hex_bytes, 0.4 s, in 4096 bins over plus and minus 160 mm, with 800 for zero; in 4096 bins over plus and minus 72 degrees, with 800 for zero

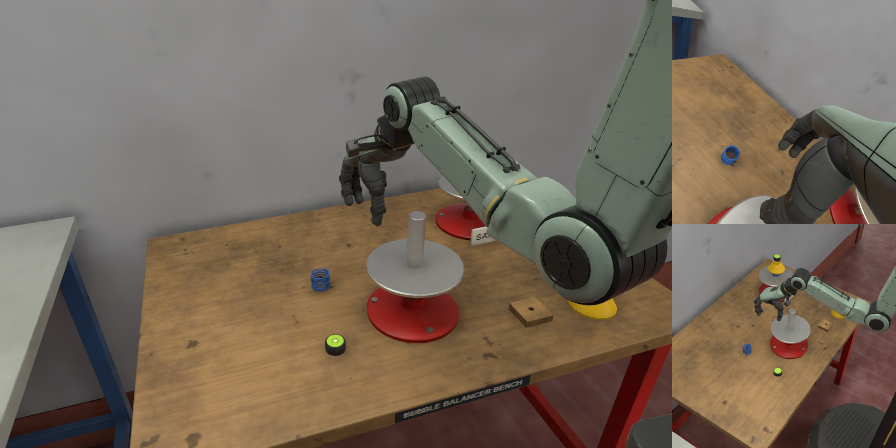R 40 444 821, 0 100 0, -41 1 91, 74, tips 19 10 148, 31 103 150, 8 103 150, -13 49 79. Base. Camera 669, -2 51 86, 100 4 0

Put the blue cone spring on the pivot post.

9E9A89B208048027E05B0800800800800800800800800800800800800800800800
